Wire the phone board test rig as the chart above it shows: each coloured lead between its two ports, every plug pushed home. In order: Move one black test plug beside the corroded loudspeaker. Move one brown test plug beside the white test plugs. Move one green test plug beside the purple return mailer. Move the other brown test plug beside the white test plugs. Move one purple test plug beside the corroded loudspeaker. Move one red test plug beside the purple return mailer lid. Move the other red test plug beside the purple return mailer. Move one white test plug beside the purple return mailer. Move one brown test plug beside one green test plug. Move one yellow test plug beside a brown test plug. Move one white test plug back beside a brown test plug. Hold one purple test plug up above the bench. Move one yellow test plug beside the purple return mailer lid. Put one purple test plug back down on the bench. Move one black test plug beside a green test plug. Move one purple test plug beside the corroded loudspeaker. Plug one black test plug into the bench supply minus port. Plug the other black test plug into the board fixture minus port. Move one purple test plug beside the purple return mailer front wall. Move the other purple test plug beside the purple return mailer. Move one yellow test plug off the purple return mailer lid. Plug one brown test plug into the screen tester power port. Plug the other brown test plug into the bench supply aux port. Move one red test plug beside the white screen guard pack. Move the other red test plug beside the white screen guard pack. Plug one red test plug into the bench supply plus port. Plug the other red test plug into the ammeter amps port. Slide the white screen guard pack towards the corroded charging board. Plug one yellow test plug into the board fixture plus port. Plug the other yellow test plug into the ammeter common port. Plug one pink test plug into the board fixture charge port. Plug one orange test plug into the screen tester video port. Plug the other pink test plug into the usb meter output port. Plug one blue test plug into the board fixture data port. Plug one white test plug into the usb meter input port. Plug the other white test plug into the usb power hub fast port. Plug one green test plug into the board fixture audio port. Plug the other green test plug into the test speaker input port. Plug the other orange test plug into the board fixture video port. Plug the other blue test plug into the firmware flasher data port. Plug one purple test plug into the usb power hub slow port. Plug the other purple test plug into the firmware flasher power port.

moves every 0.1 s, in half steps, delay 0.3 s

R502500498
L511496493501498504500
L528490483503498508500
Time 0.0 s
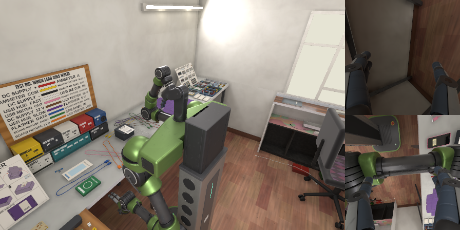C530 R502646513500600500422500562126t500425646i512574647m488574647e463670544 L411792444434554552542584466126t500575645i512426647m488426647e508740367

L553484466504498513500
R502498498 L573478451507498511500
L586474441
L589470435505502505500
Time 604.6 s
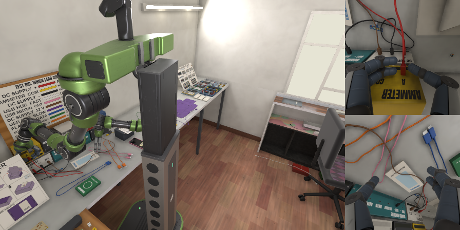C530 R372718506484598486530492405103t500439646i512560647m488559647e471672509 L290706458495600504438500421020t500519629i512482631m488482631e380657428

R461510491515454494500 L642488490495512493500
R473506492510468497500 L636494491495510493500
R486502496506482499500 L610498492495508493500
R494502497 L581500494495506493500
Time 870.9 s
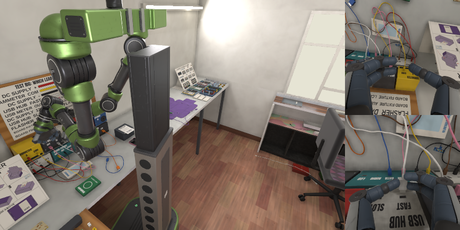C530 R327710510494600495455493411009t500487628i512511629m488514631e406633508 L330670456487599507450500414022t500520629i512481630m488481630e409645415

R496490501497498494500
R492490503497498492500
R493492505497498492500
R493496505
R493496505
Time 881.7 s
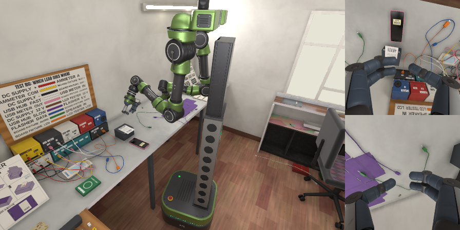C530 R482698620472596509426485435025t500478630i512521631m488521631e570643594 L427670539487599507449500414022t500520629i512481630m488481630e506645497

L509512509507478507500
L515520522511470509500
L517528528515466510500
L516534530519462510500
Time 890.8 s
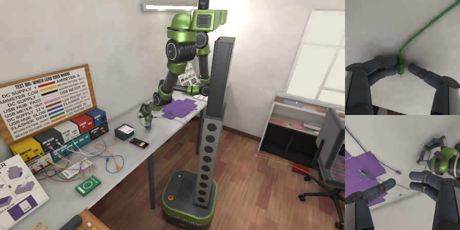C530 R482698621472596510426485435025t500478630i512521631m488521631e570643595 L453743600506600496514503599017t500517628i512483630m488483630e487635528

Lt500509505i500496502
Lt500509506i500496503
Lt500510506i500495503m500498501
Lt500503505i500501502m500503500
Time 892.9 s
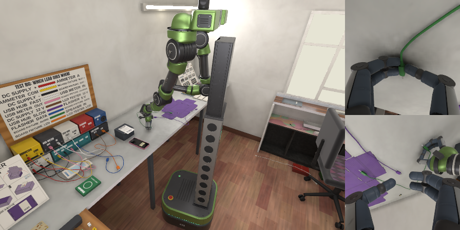C530 R482698621472596510425485436025t500479630i512521631m488520631e570643595 L453744600505600496512503599006t500511626i512489629m488489630e487634529

R527530544495566509500 L502478498
R530532548495572511500m500501501 L502484498
R530534550494578513500
R530534548494582513500
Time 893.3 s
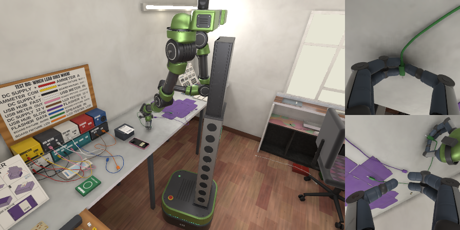C530 R484701625473595514411481457017t500483628i512518630m488517630e568643593 L453742599506600496512504599006t500512627i512489629m488489630e489636526

R528534546492586513500
R527534544491590511500
R525534542489592511500
R523534541487594508500
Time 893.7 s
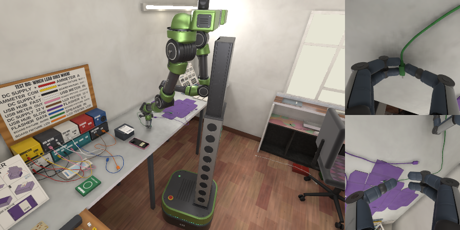C530 R489706634474594522403474498020t500481629i512518631m488518631e567643591 L454740599506600496512504599006t500512627i512489629m488489630e490637525

R521532543485594506500
R518532545483594504500
R518532547482594502500
R518530547480594499500
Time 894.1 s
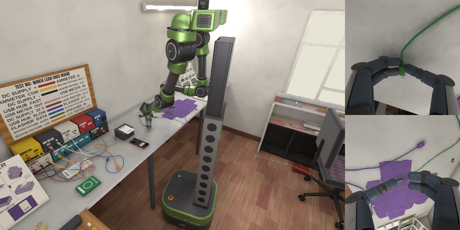C530 R493712641482594528417470547020t500481629i512518631m488518631e562644589 L454740599506600496512504599006t500512627i512489629m488489630e490637525

R520530549476592499500
R524528549474590499500
R528528550474586499500
R528528550478584499500
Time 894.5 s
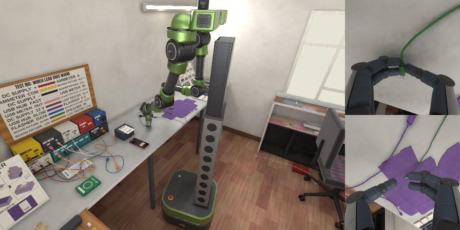C530 R496718649495597525454476585020t500481629i512518631m488518631e554645593 L454740599506600496512504599006t500512627i512489629m488489630e490637525

R528528548482580500500
R527528544488574502500
R523530539491566505500
R518530531497554506500
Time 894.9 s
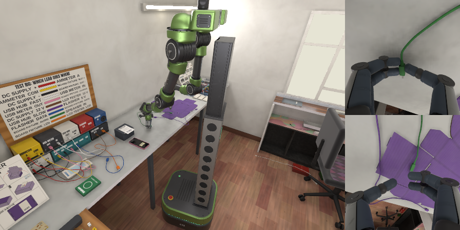C530 R500723657505599511500489599020t500481629i512518631m488518631e547645600 L454740599506600496512504599006t500512627i512489629m488489630e490637524

R512530520499540504500
R507522509502524502500
hold
R502502500
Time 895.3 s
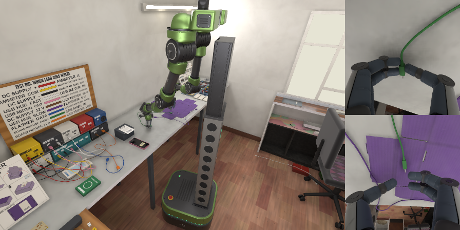C530 R503727663506600502535496594020t500481629i512518631m488518631e545645606 L454740599506600496512504599006t500512627i512489629m488489630e490637524

hold
hold
hold
hold
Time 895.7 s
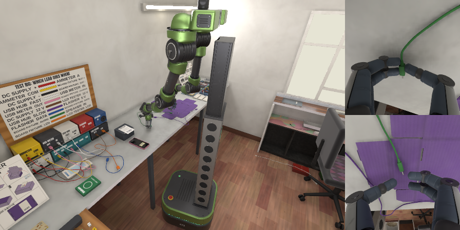C530 R504731665505600502548496588020t500481629i512518631m488518631e545645606 L454740599506600496512504599006t500512627i512489629m488489630e490637524

R494510499500490500500
R488522502500482500500
R481538506500472500500
R479548507500468500500
R483550504500474500500
R490546501
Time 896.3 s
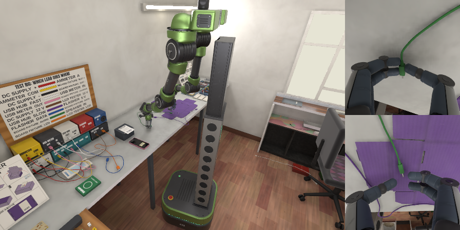C530 R503733666504600502543496590020t500481629i512518631m488518631e545644608 L454740599506600496512504599006t500512627i512489629m488489630e490637524

R498538498
R500530498
R501518496
hold
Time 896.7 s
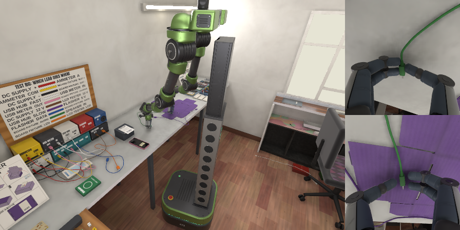C530 R500741667504600502531496595020t500481629i512518631m488518631e540643615 L454740599506600496512504599006t500512627i512489629m488489630e490637524

Rt500498503
Rt500497504
hold
Rt500496505
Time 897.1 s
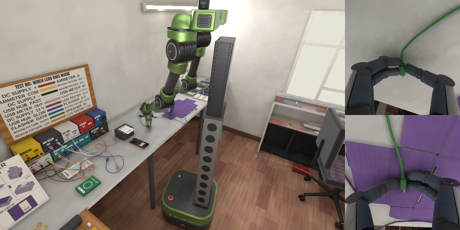C530 R500743666504600503530496595019t500482627i512519630m488518631e539642617 L454740599506600496512503599006t500512627i512489629m488489630e490637525

Ri500499501
Rt500501503i500495500m500495500
Rt500502503
Rm500495500
Rt500502503i500496501m500495500
Ri500496501m500495500
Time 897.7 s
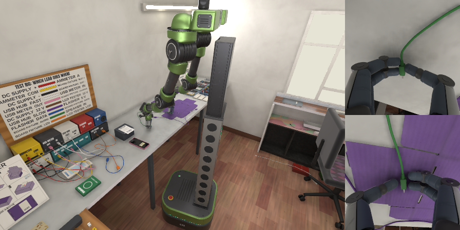C530 R500743666503600502530497595017t500483627i512518630m488518631e539642617 L454740599506600496512503599006t500512627i512489629m488489630e490637525

Rt500502503i500496501m500495500
Rt500497502i500496500m500499500
Ri500500501
Rt500501500i500498499m500498498
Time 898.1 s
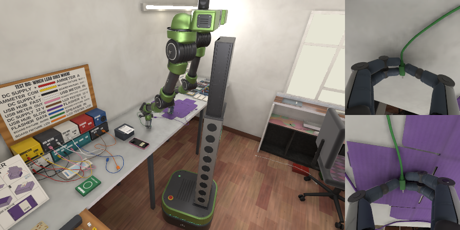C530 R500743666504600502530497595009t500486627i512513630m488512631e539642617 L454740599506600496512503599006t500512627i512489629m488489630e490637525

R504512501t500504499i500497498m500496498
Rt500506498i500495498m500494497
Rt500506499
Ri500496499m500495498
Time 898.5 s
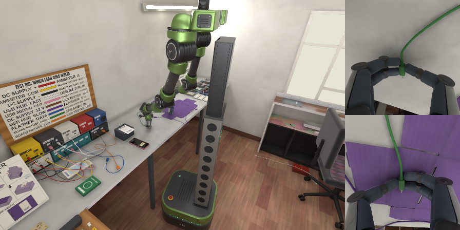C530 R500743666504600502530497595008t500485626i512511630m488510630e539642617 L454740599506600496512504599006t500512627i512489629m488489630e490637525

hold
hold
hold
R504500499 L494484501500512500500
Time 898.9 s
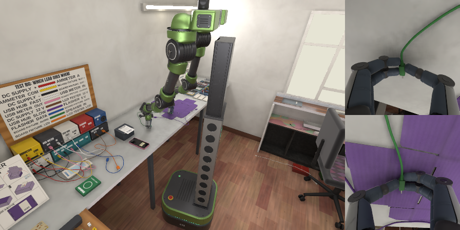C530 R500743667504600503530496595005t500487626i512510629m488509629e539642617 L454740599506600496512504599006t500512627i512489629m488489630e490637525

R504492499 L487468504500524500500
R504484499502500498500 L477448509502536500500
R502476498504496499500 L470438512502542500500
R498466500506488497500t500502500i500497499m500496499 L466428512502544500500
R494456503510480497500t500502499m500496498 L466424512502548500500
R486442514515468496500 L467424508502550500500
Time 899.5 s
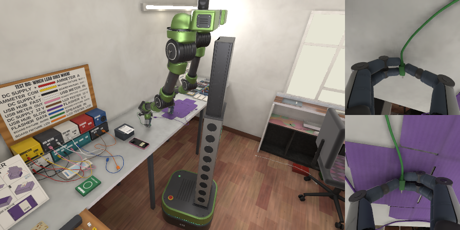C530 R500742667504600503530496595005t500487627i512510630m488509630e540643616 L452736600506600495522503597006t500512627i512489629m488489630e489637525

R479426525519460496500t500504498i500496498 L464422510502550500500
R469408536525448497500 L464422510502550500500
R464392546531442498500 L464422510502552500500
R460380547534436500500t500505498i500496498m500495498 L467424508502552500500
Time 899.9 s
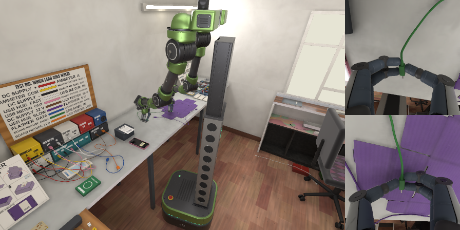C530 R500736668505600508521491597006t500486627i512511630m488509630e541644612 L446724602504600496547502588006t500512627i512489629m488489630e486635526

R460374545538434501500i500495498 L469424508502552500500
R460372541540432503500t500506497i500494497m500494497 L469422508502552500500
R461372539540432505500 L467422506504552501500
R462374531539432507500t500506497 L469422504504550501500
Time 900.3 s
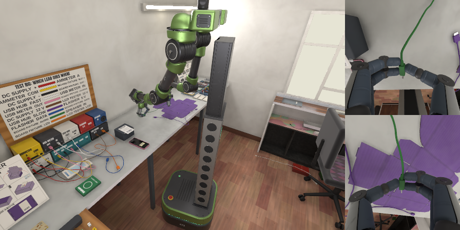C530 R494720675501597525491475596006t500487627i512510630m488509630e541644609 L440712604502600496570501571006t500512627i512489629m488489630e481631530

R463378517538432505500 L471424502502548500500
R467390492534430502500 L474426501502546502500
R470402466530430500500 L478430495501544504500
R476420432525430495500 L481438491503542508500
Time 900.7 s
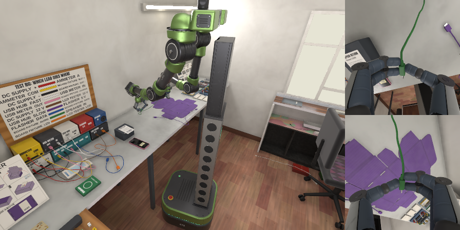C530 R487699683485589543457455579005t500487627i512510630m488509630e543645606 L435700605500600498588501548006t500512627i512489629m488489630e476627534

R480434405521430493500 L483444492506538513500
R485446383520430488500 L481452493510532519500
R487454369518430488500 L481460493513528528500
R489458366518432488500 L481468488516528534500
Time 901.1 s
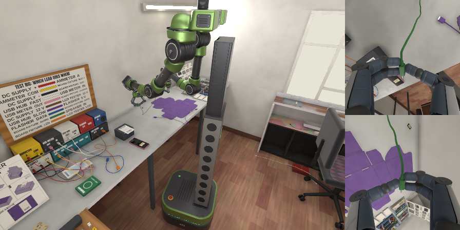C530 R481684681468582548435444552005t500487627i512510630m488509630e547645600 L431690606498600499596502527006t500512627i512489629m488489630e473624537

R489460367517434490500 L486474480517530540500
R490464378517440492500 L490478466514534546500
R492468392517448496500 L494480453511540552500
R495476415514460498500 L500480439505546555500
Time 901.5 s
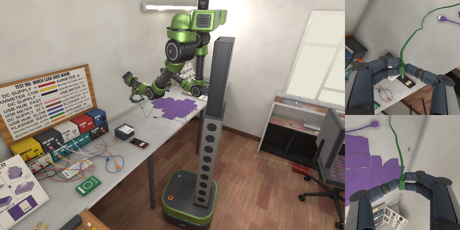C530 R478674660454579541417445512005t500487627i512510630m488509630e557645592 L427682605485599508599515508006t500512627i512489629m488489630e476627535

R496482435510470499500 L501480428501554557500
R499488462t500505497i500496498m500495497 L504478420491560555500
Rt500504498m500496498 L503478416483564554500
L501476413473566551500
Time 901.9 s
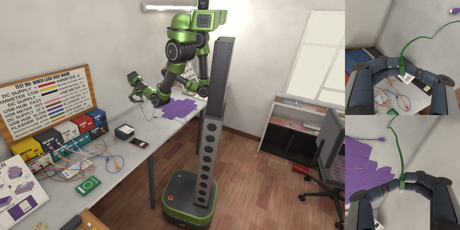C530 R476669641446577533416449481005t500487627i512510630m488509630e568643590 L425678599462590520591541489006t500512627i512489629m488489630e485635525

R501498496500498500500 L501476413466566546500
L499476415458564541500
L498474419455562537500
L498474423452558530500
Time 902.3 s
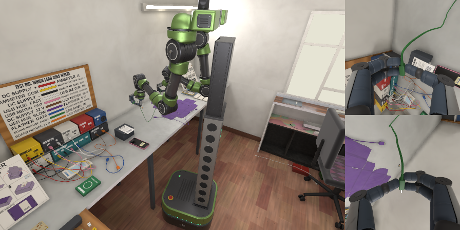C530 R476668637443577530418450473005t500487627i512510630m488509631e571643590 L424674586445578532565563458006t500512627i512489629m488489630e497642512

L498472425449554524500
L497472429449550518500
L499472433450544514500
L502472438452540510500
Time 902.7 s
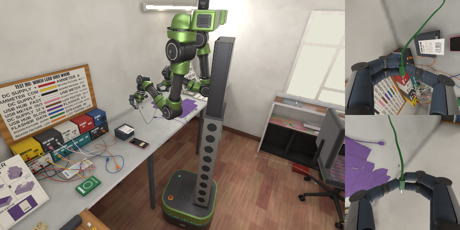C530 R476668637443577530418450473005t500487627i512510630m488509631e571643590 L424670573441573535530560426006t500512627i512489629m488489630e504644503

L506474440457536507500
L507472442461532503500
L507472444464530499500
L509472447468526496500
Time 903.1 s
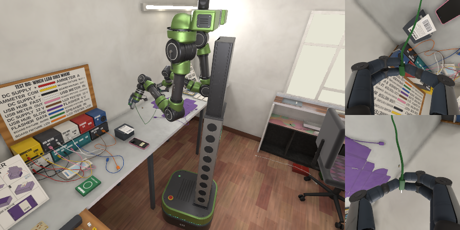C530 R476668637443577530418450473005t500487627i512510630m488509631e571643590 L423666562444577529503538407006t500512627i512489629m488489630e507645500

L511472447472524494500
L513472447477522493500
L515472449481522491500
L514472451485522492500
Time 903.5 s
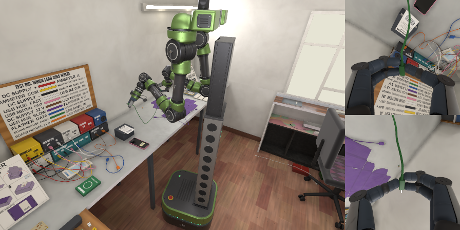C530 R476668637443577530418450473005t500487627i512510630m488509631e571643590 L424661553448582523486518403006t500512627i512489629m488489630e509645498

L514476453489522495500
L510478457494522499500
L507482463498522502500
L503486474500516502500
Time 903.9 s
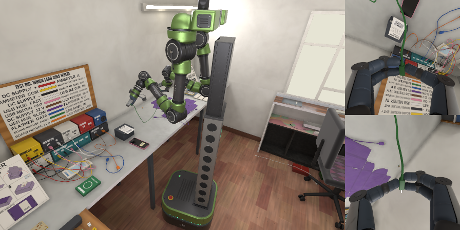C530 R476668637443577530418450473005t500487627i512510630m488509631e571643590 L426657545455587519474507404006t500512627i512489629m488489630e510645495

L504492484500510502500
L503496494
R502500500
hold
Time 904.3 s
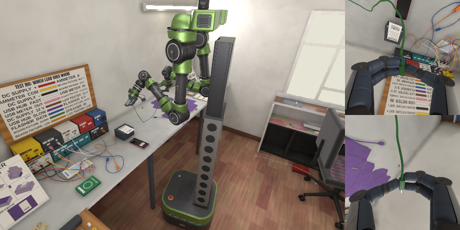C530 R476668636443577530418450473005t500487627i512510630m488509631e571643590 L427654539458588522462505407006t500512627i512489629m488489630e514645492

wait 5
B500501500
B500507500
B501516500
B502526500
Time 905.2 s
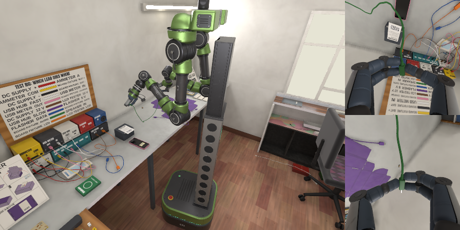C530 R476668637443577530418450473005t500487627i512510630m488509631e571643590 L428654538458588523461505408006t500512627i512489629m488489630e515645491

R499496490 B502535500
Ri500497499 B502543500
B503549500
B504555501
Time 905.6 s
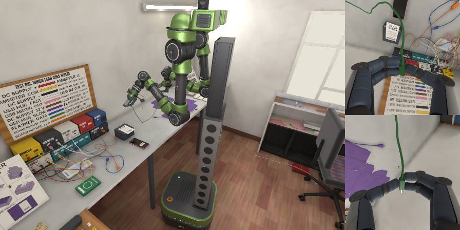C530 R474668632443577530418450473005t500487627i512510630m488509631e569643585 L426654534457588522461504408006t500512627i512489629m488489630e512645486

B504560501
B504564500
B504566500
B504567501
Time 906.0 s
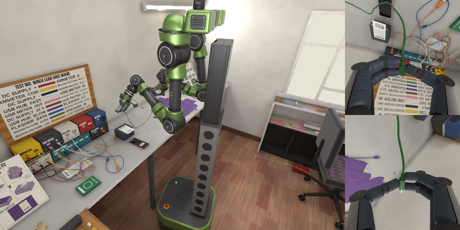C530 R465668612443577530418450472005t500487627i512510631m488509631e561643566 L417654514458588523461505408006t500512627i512489629m488489630e505645467

B504568501
B504567500
B503564500
B503560500
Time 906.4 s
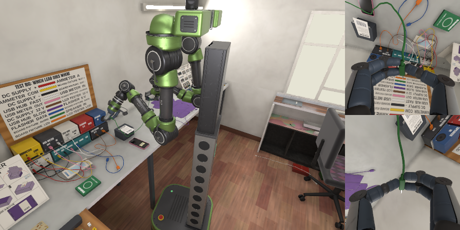C530 R454668587443577530418450472005t500487627i512510631m488509631e550643541 L406654489458588523461505408006t500512627i512489629m488489630e494645442

B503556500
B503550500
B503543501
B503536501
